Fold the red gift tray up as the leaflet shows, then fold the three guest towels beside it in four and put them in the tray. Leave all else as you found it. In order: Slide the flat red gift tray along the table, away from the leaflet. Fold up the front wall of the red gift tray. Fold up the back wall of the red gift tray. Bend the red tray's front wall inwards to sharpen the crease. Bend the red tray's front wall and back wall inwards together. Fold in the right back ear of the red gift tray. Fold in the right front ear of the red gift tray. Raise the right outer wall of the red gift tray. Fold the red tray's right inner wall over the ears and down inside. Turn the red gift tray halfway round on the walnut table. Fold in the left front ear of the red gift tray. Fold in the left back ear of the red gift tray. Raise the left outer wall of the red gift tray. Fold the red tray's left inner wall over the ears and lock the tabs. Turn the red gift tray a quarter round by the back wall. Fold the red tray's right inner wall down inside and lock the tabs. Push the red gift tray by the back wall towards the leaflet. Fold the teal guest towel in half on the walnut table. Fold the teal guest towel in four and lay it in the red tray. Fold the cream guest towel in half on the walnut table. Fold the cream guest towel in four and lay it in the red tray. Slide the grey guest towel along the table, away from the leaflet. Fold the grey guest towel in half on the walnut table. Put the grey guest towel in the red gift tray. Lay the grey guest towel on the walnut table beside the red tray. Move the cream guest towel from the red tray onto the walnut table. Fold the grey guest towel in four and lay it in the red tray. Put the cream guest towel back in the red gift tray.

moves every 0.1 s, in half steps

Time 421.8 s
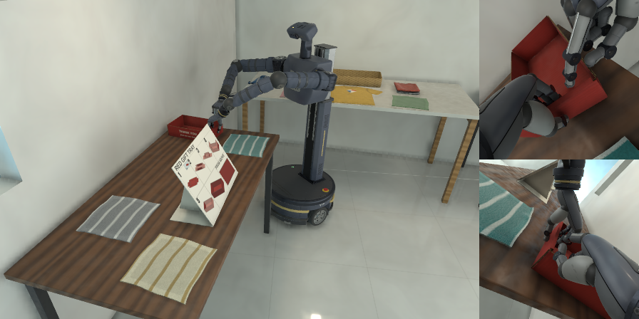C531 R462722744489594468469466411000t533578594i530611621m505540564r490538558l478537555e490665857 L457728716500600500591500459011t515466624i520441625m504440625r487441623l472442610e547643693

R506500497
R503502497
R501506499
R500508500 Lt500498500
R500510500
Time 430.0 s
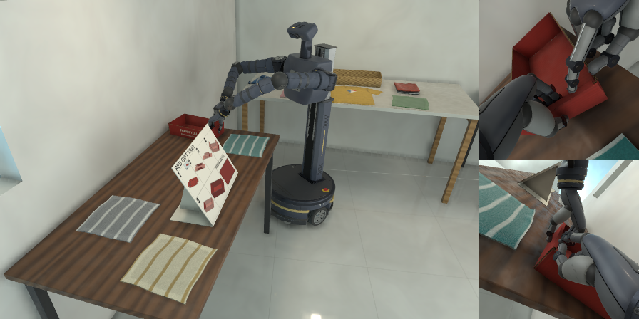C531 R464724743488593465469463413000t533578594i529611621m505540564r490538558l478537555e490669857 L458728716500600500591500459011t515467624i521441624m504440624r488439622l473438609e548643691

R501510501 Lt500502499i500498500m500498500
R501506501 Lt500501500
R503502503 L499500499t499502500i500499500m500499500r500497500l500497500
R503500503 Lt500502501i500497501m500498501
R501496501
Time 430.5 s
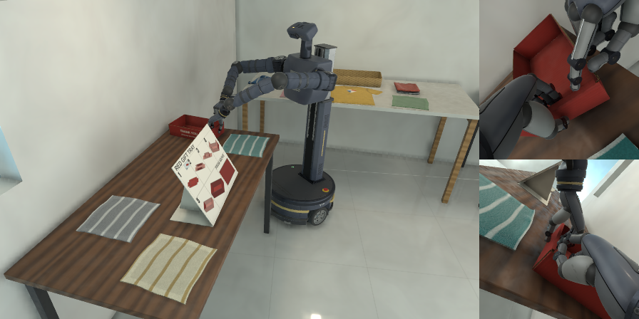C531 R464723743489593466469464412000t533578594i529605623m505540564r490538558l478537555e490668857 L458728716500600500591500459017t515469624i521438625m504437625r488436622l473434609e548643691

R501492501
R501486501i499494501 Lt500501500i500499500
R500480500i499497501e497480500
R500484500i500505499e497480500
Ri500510497e499492499 Li500499500l499500500
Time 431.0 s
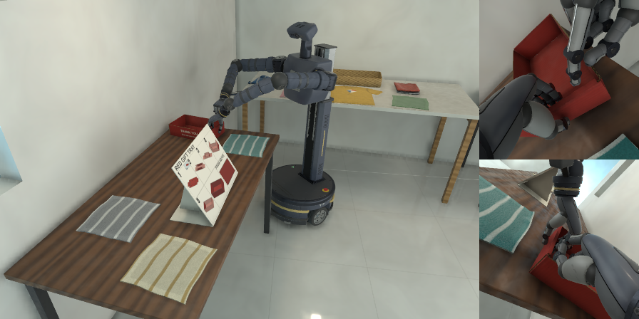C531 R464719743489594468469466411000t533578594i528601624m505540564r490538558l478537555e490664857 L458728716500600500591500459019t515470624i521437625m504437625r488435622l473434609e548643691

R500500500i500509497 Lm500499500
Ri500507498
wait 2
L501500501
hold
L501498501
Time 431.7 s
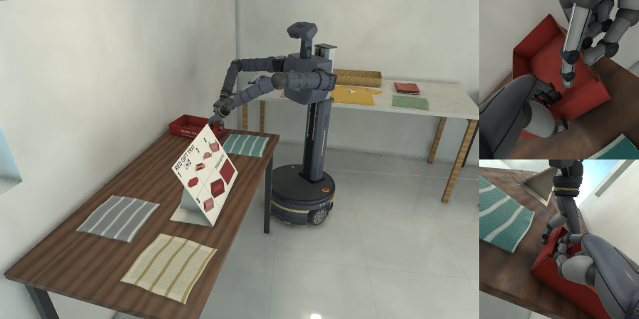C531 R464719743489594468469466411000t533578594i529610622m505540564r490538558l478537555e490664857 L458728716500600500591500459020t515470624i521436625m504436625r488435622l472434609e548643691

hold
hold
hold
R486490502503498500500 L500498500t500503500i500497500m500497500r500497500l500497500
R473478506504496499500 L500496500t500505500i500495500m500495500r500495500l500495500
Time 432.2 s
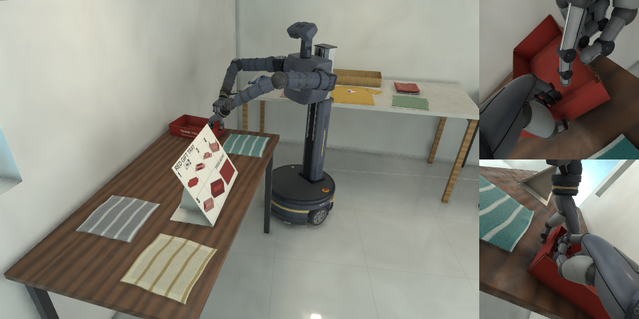C531 R462718744489594469470467411000t533578594i529610622m505540564r490538558l478537555e489663857 L458728716500600500591500459023t515472624i521435625m504434625r488434622l472432609e548643691

R466474507506496497500 L500490500t500505500i500495500l500495500
R466476507506496497500 L501486499t500504500i500496500m500496500r500496500l500496500
R463480507507496499500 L501482499t500504500i500496500m500496500r500496500l500496500
R463484507507496499500 L500478500t500504500i500496500m500496500r500496500l500496500
R464486506504496499500 L499468501t500505500i500496500m500496500r500496500l500495500
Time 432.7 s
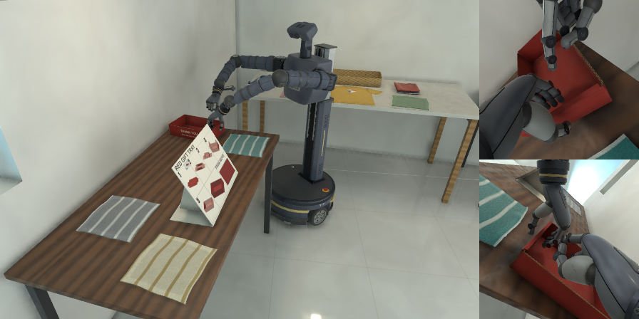C531 R454713745492596474472472408000t533578594i529610622m505540564r490538558l478537555e488656854 L458724716500600500591500459035t515478624i521428625m504428625r488427622l472426609e548640691

R466486507503496497500 L501460501i500496500m500496500r500496500l500496500
R463490510504496499500 L501450501t500505500i500495500m500496500r500496500l500496500e510474493
R461490508 L500444500m500496500r500496500l500497500e512472495
R461490508503498500500 L500444497t501505500i500496500m500496500r500496500l500495500
R461490508504498499500 L501448499i500497500m500496500r500496500
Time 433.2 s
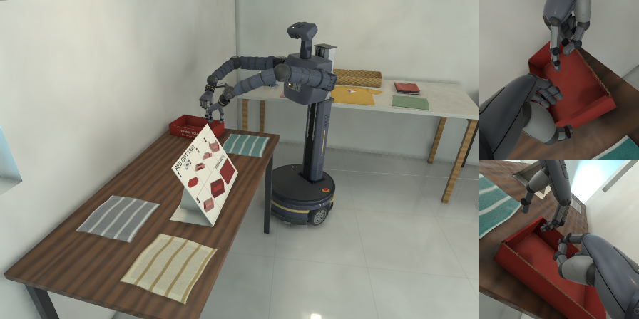C531 R442710748494597476475476406000t533578594i529610622m505540564r490538558l478537555e487657852 L458709716500600500591500459049t515485624i521421625m504421625r488421622l472418609e551632691

R460494507504498499500 L510454493t500504500i500496500m500496500r500496500l500496500
R459496508504498499500 L520458484t500504500i500496500m500497500r500497500l500497500
R459496508503496500500 L538462470t500504500m500497500r500497500l500497500
R463496507503496500500 L554464458t500503500i500497500m500497500r500497500l500497500
R477498505 L566466447t500503500i500497500m500497500r500497500
